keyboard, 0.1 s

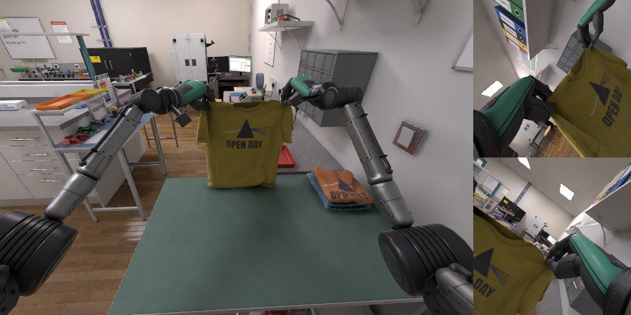R 166 173 639, -20 71 67, -21 -70 68, 0, tips 16 48 121, 22 59 125, 4 56 124, -12 54 122, -27 56 109. L -91 181 623, 29 66 70, -57 70 -43, 0, tips 15 -46 121, 21 -57 125, 4 -55 124, -12 -51 121, -28 -54 110. Base. Head -3 30. Camera 1453, 0 52 85, 100 0 0

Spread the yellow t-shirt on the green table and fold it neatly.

R> a1 f4 s7 L> a1 f4 s6
